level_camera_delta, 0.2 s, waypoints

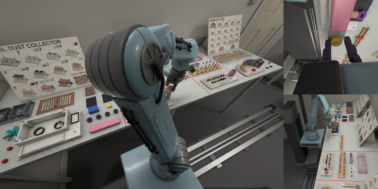R 165 388 392, 0 100 -1, -63 1 78, 32. Base. Camera 502, 0 75 66, 100 0 0

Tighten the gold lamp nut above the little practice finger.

R504491501500468500504
